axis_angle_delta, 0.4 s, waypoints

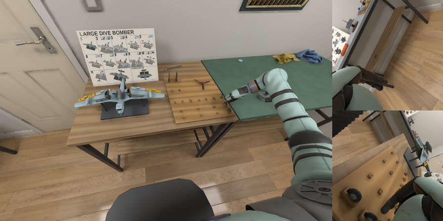R 500 -440 867, 26 8 -96, 0 100 8, 6, tips 13 26 103, 13 52 104, 5 37 61. L 147 555 904, -21 -1 -98, -15 -99 4, 81, tips 13 10 103, 18 -89 104, 3 -90 105. Base. Camera 147 -15 1339, 59 -13 -80, -18 -98 3

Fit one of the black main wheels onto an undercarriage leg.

right position: 0.0 0.0 -1.2; rotation: -0.83 -0.47 0.31 0.1; gripper: 0.2; thumb: 0.1 0.5 -0.1; index: 0.1 -0.4 -0.1; middle: 0.0 0.0 -0.2
left position: 0.0 0.0 0.0
base: 0.0 0.0 0.0
